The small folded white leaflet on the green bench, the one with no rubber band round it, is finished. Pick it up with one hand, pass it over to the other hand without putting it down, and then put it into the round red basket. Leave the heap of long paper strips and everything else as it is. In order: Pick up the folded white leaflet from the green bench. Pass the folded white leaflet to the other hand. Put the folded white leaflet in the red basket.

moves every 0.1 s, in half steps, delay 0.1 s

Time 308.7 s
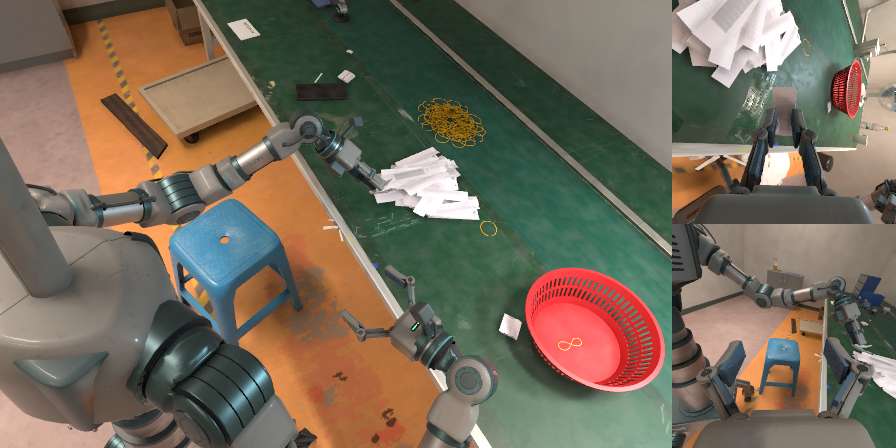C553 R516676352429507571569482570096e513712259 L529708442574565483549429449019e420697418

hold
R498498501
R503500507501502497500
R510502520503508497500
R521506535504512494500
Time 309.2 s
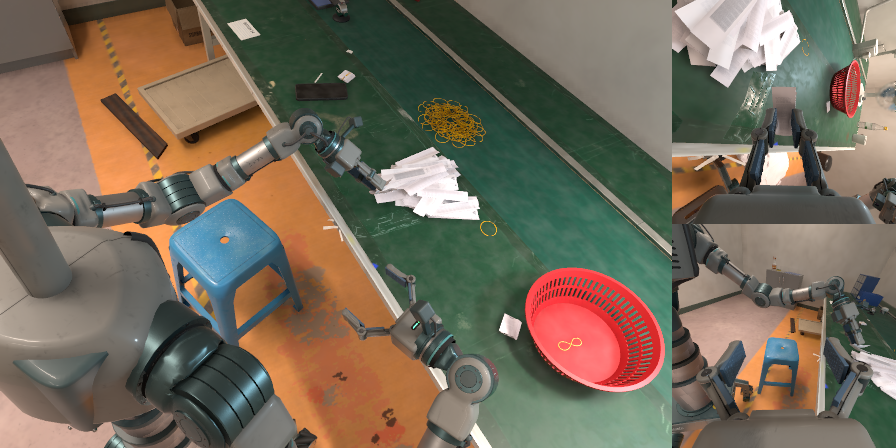C553 R517676353431507572569480569096e513712259 L529708442575564482549429449019e420697418

R533514549504518490500
R545518561507522486500
R554522573508528482500
R563524584508532477500
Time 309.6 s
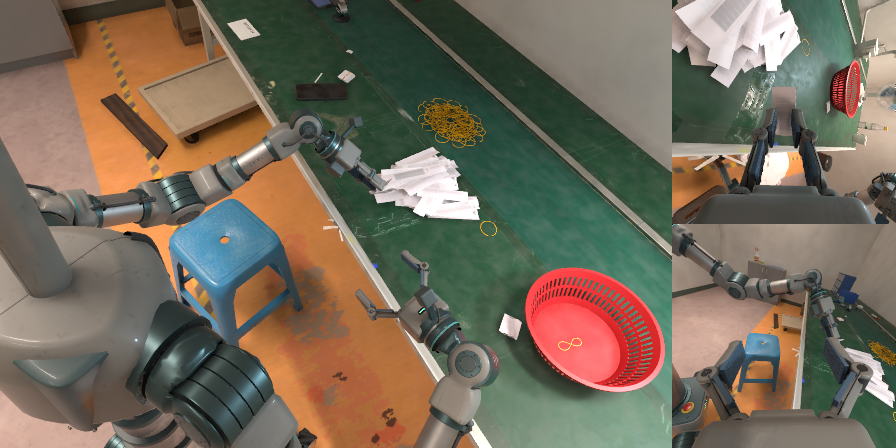C553 R524680363439508579575473560096e516713264 L529708442574564482549429449019e419697418

R571528594509536470500
R581528601510538461500e527500549
R586526603509540455500e530496552
R589522606510540446500e530494557
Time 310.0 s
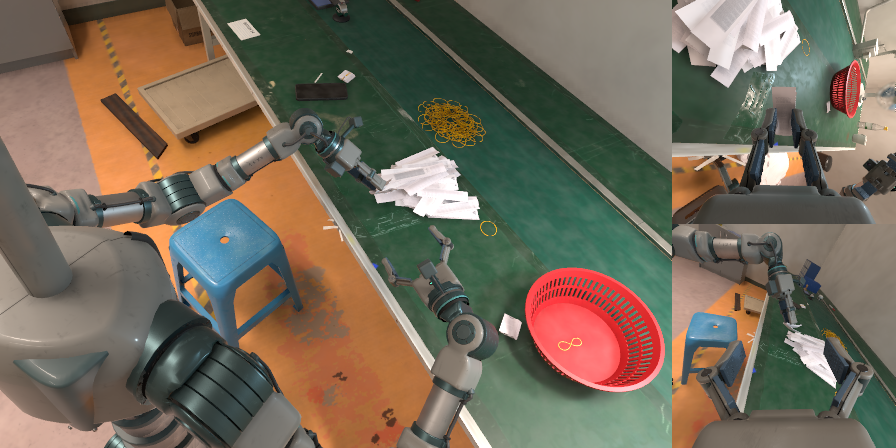C553 R542686386465513593578450536096e521713274 L529708442574564482549429449019e419697418

R590516608510542435500e532490562 L497496499
R589504604511540426500e533486564
R583488600511538417500e534480566
R569470595511534407500e533474569
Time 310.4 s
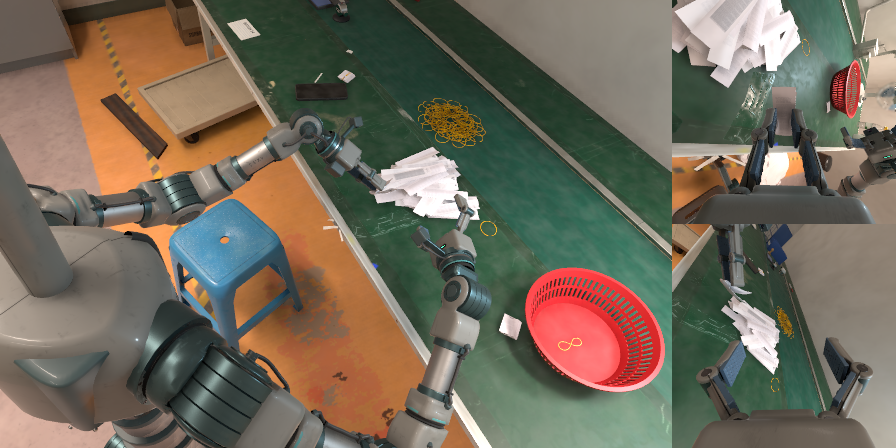C553 R559690407495513599557419514096e528711287 L529708442574564482549429449019e420697418

R555450590512530398500e533468569
R533434586512526389500e532464571
R508420581512520382500e529460570
R480412577513512375500
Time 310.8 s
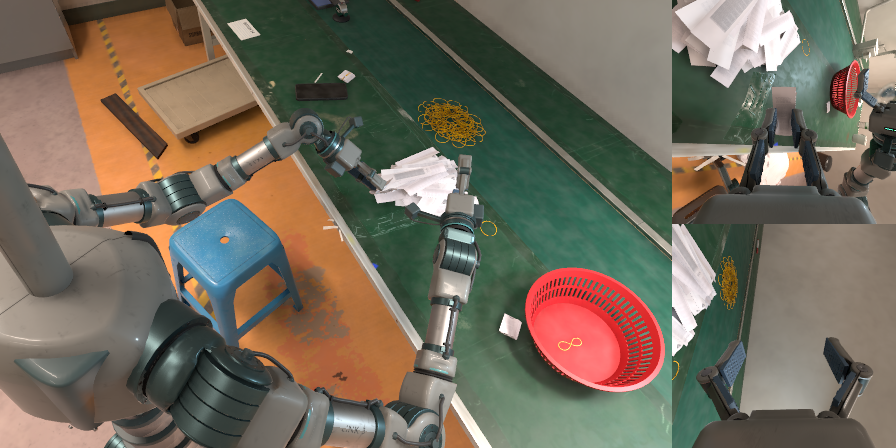C553 R571679430522493597478402497096e535704301 L529708442574564482549429449019e420697418

R454412571514504371500
R429424564514498371500e526442558
R410442555513492369500e523438555
R397470545509484371500e522434549
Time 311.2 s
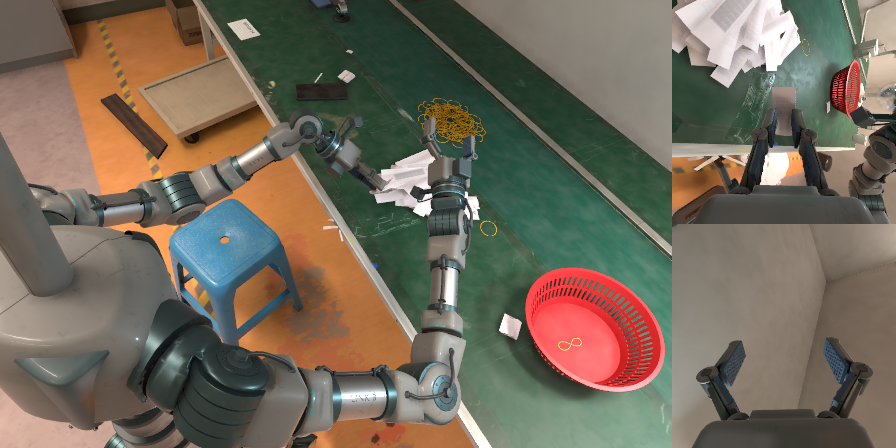C553 R560663445503467594408462490096e541693315 L529708442574564482549429449019e419697418

R396494532506478372500e520430544
R406524519502472378500e517430541
R424546505498468384500e515430537 L497496499
R448566494493466390500e511432532
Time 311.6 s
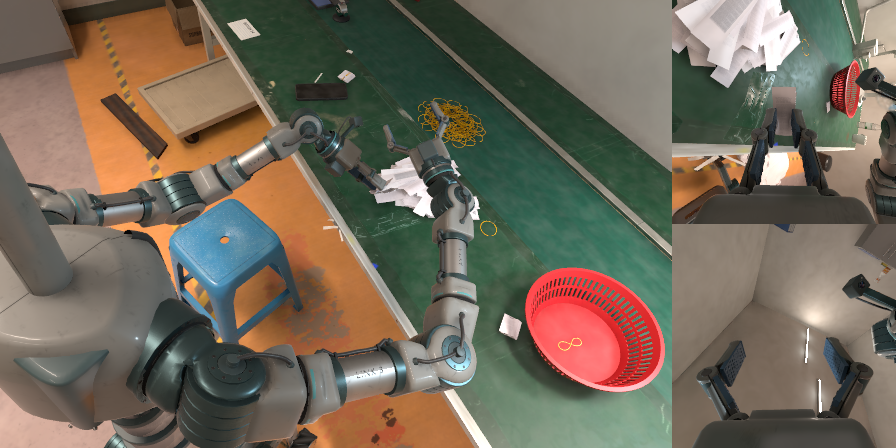C553 R539664452459478589417550475096e545680324 L529708442575564482549429449019e419697418

R473576481488466397500
R498578468483466407500
R518572460482468419500
R533564454479472429500
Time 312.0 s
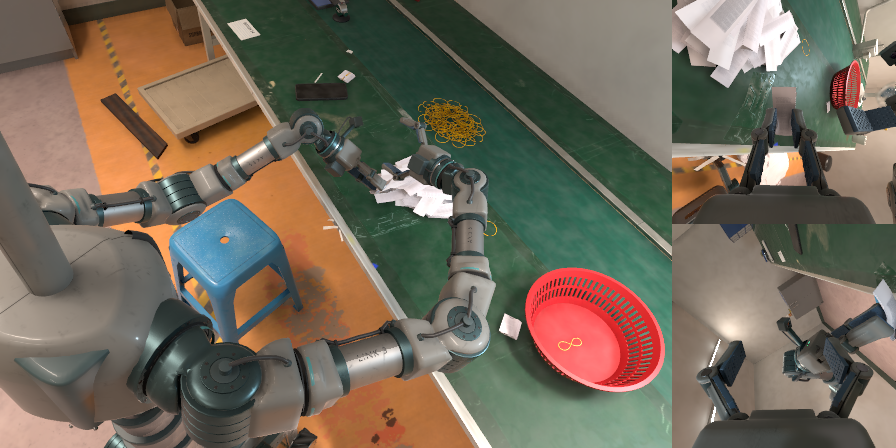C553 R536681447438523575480588457096e547666328 L529708442574564482549429449019e420697418

R541554453477476438500
R545542453479480448500
R543530458481482458500
R539520464483486468500
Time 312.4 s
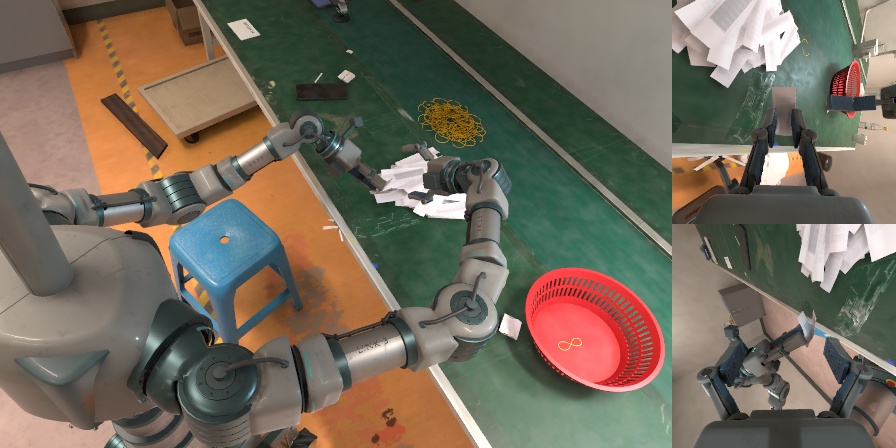C553 R545693438444558559525580445096e548657329 L529708442574564482549429449019e420697418

R526510474486492478500
R515504483492496486500
hold
hold
